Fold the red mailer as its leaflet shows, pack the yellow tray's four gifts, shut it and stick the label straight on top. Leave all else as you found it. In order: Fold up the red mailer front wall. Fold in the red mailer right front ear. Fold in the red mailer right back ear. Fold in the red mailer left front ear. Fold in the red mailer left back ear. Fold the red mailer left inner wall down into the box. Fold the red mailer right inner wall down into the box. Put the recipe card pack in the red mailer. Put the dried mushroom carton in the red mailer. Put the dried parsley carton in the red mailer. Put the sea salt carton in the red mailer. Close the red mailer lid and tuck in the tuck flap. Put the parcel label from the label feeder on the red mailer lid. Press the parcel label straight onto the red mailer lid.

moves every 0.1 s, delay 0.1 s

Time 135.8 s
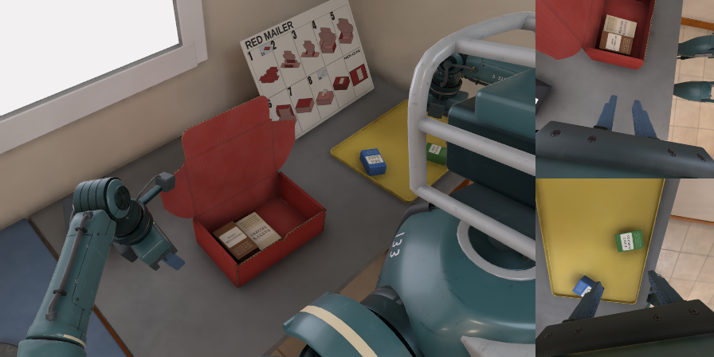C544 R603684477500600500587500451079e660633431 L457672375529593524562500422028e443631288

R509503504
R500500501500501500500
R499500500
hold
R501502501
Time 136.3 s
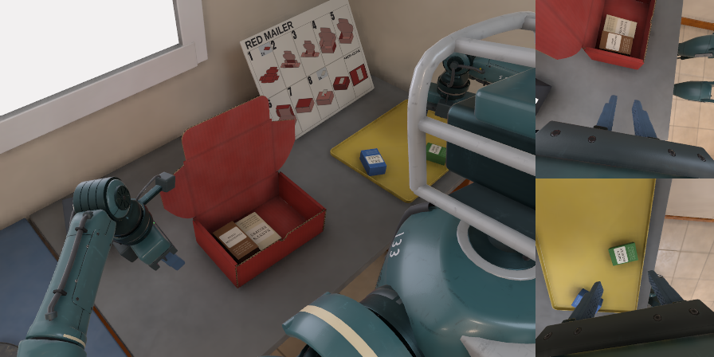C544 R604684478500600500587500451079e661633430 L457672375529593524562500422028e443631288

R507514509
R512528515
R511537514
R508538510
R504527505
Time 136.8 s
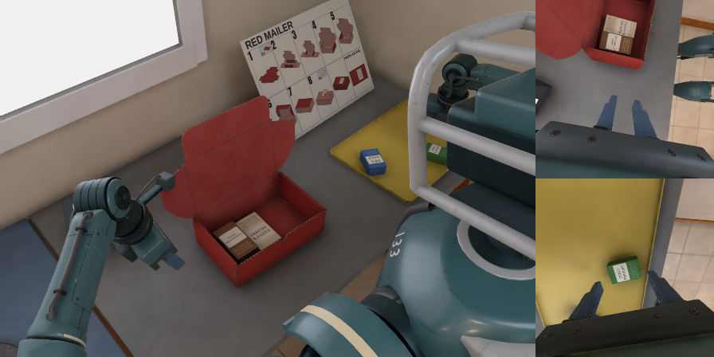C544 R608700484500600500587500450079e660635431 L457672375529593524562500422028e443631288

R501515501
R500506500
hold
hold
R500499500500500500472
hold
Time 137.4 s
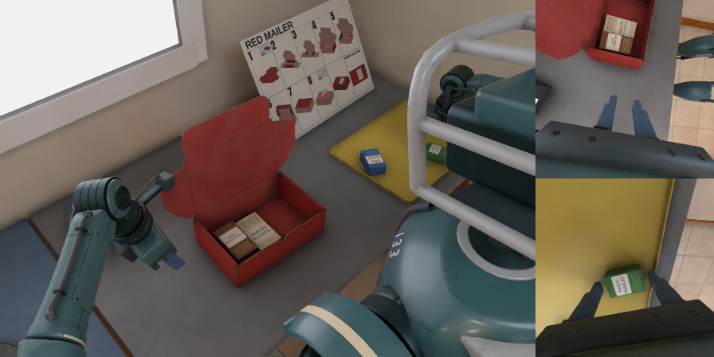C544 R608703484500600500587500450078e660636431 L457672375529593524562500422028e443631288

hold
hold
hold
hold
hold
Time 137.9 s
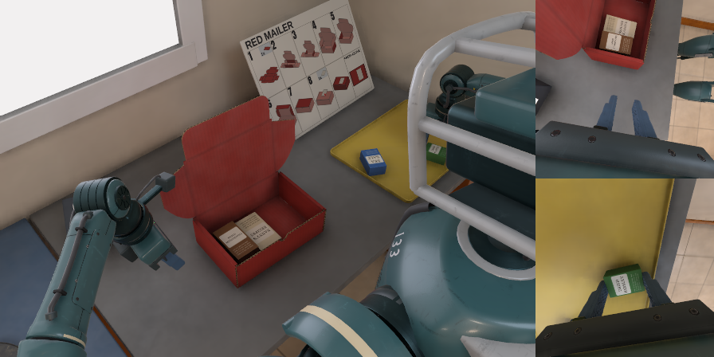C544 R608702484500600500587500450058e660636431 L457672375529593524562500422028e443631288

hold
R500478500500500500504
R497457499500499500500
R487455492500493500500
R474466484500487500500
R464479478500484500500
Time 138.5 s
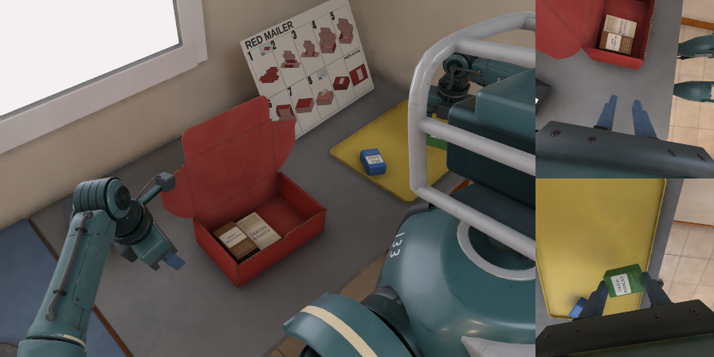C544 R603685480500600501591501460059e660634431 L457672375529593524562500422028e443631288

R459488473499484500500
R457491472499484500500e481501515
R456491472499483500500e480500515
R456492472500483500500 L500500500
R456493471500484500500
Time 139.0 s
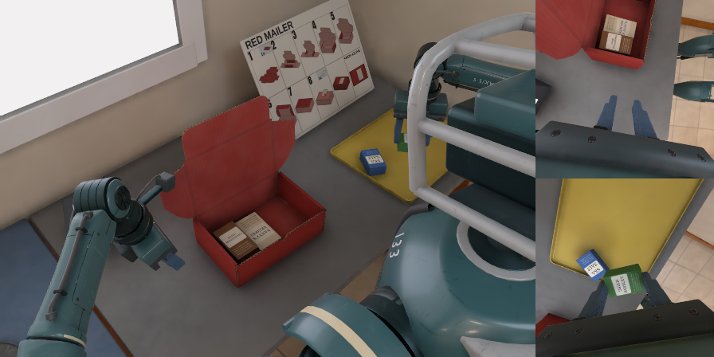C544 R580680465500600501600500490059e649635439 L457672375529593524562500422028e442632288

R456494471499484501500
R456496472499483501500
R456498472500483500500
R455499471500483500500
R456500471500484501500
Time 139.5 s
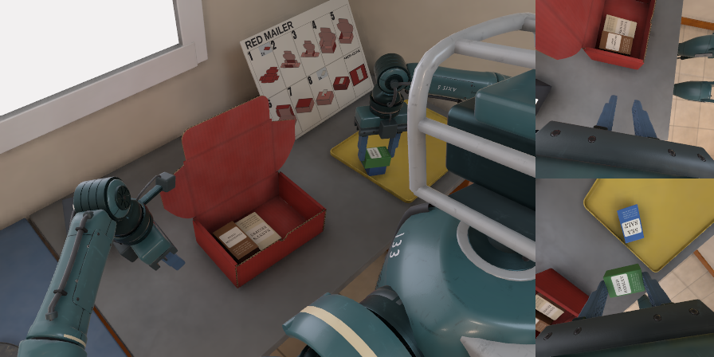C544 R556678449501600500598499522059e629637447 L457672375529593524562500422028e442632288

R456500471499484501500
R456500471499483500500e453500506
R456501471500483500500e452499503
R456501471500483501500e453499500
R457500471500484501500
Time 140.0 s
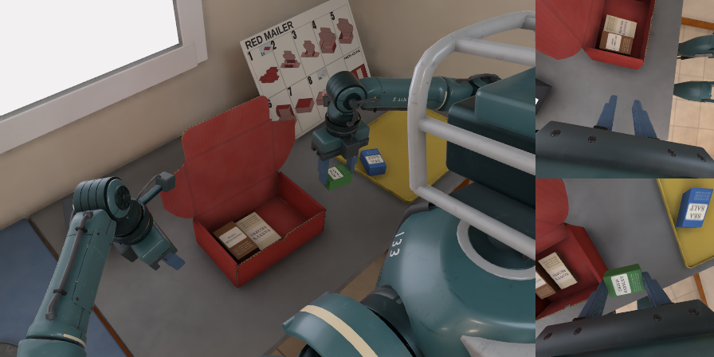C544 R530678432500600500584500554059e603638450 L457672375529593523562500422028e443632288

R457500471500488501500
R458504473500492501500
R468519479500496500500
R481536486
R492547494
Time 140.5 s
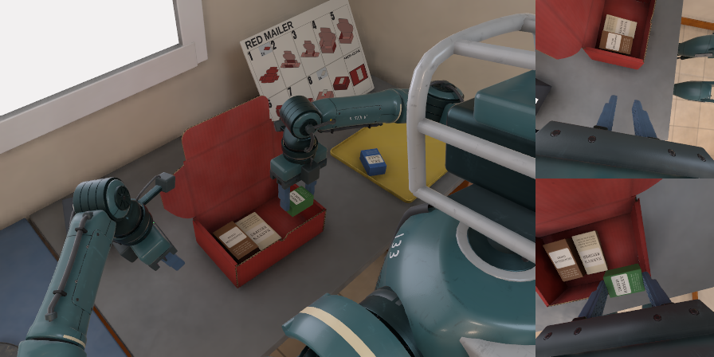C544 R513689420501600500578499563059e583641445 L457672375529593524562500422028e442632288

R498548499500500501500
R500535500
R501519500
R500509500
R500505500
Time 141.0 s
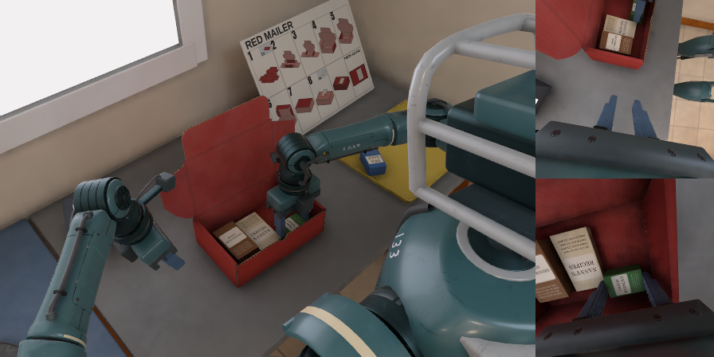C544 R513702420500600500578500563059e584649444 L457672375529593524562500422028e442632288

R500503500
hold
hold
R501501500500500500515
R501501500500500500509
R500500500
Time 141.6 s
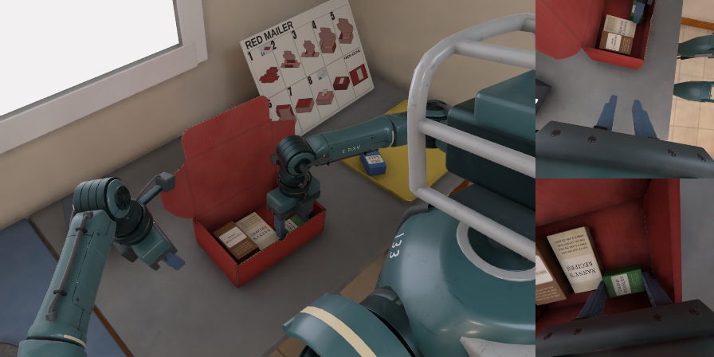C544 R513703420500600500578500563072e584649444 L457672375529593524562500422028e442632288

hold
R500488500
R499467500
R502452503500502500500
R506449506500506500500
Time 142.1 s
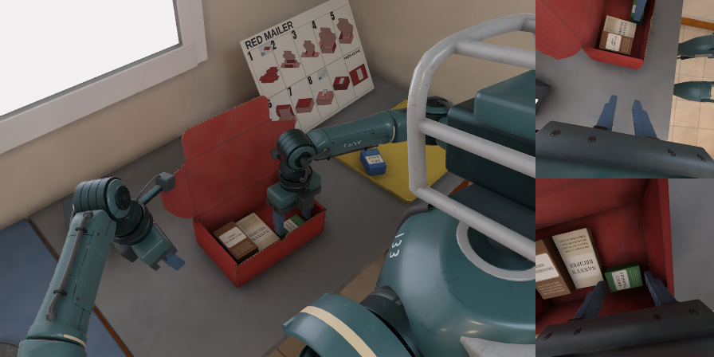C544 R513690421500600500579500562068e584643445 L457672375529593524562500422028e442632288

R516461515499508500496
R529479526499509499500
R538492534500509499500
R539497536500508500500
R539499535500508500500
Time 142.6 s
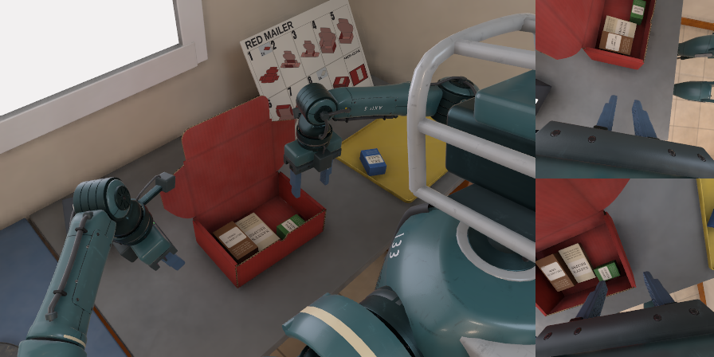C544 R529679435500600500587500549064e601638450 L457672375529593524562500422028e443632288

R540499535500509499500
R540498536500509499500
R540498536500508500500
R540501535500508500500
R539506535501509499500
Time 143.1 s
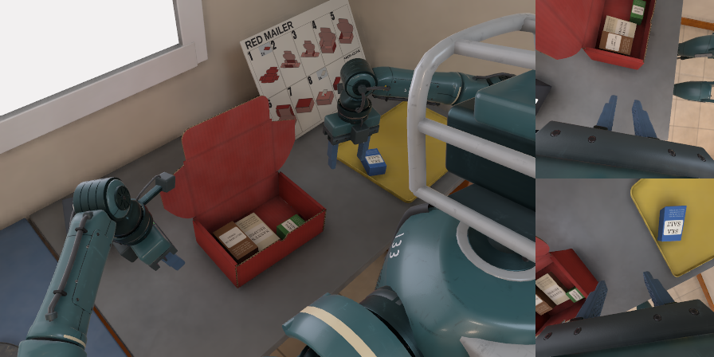C544 R548678452499600500594501535064e624637449 L457672375529593524562500422028e442632288

R538511535501509499500
R538515534500508499500
R529513525500506500500
R514507512
hold
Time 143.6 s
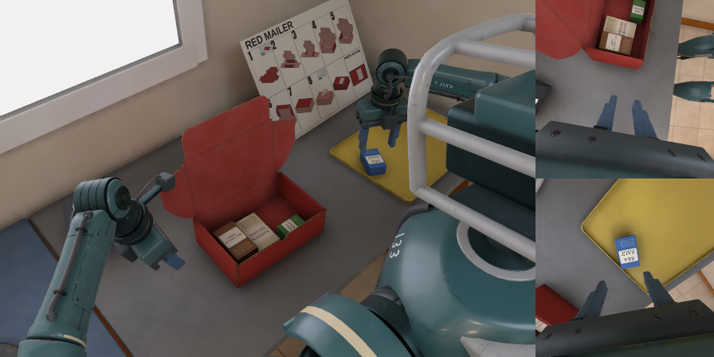C544 R566684468499600500598501522064e637638445 L458672375529593524562500422028e443632288

hold
hold
R501515511500501499500
R503531522
R503540519
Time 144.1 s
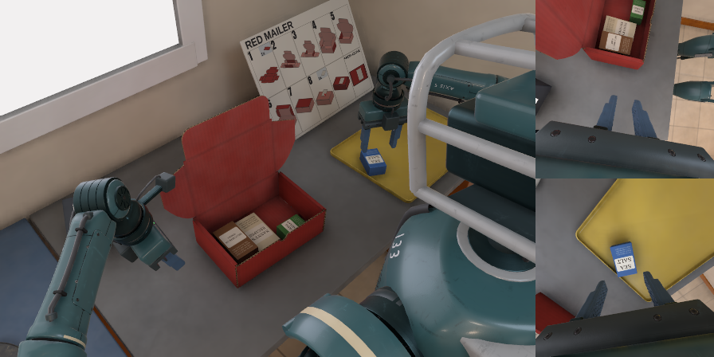C544 R567691473500600500598500521064e635640445 L457672375529593524562500422028e443632288

R502540511
R501529504
R500515501
R500506500
hold
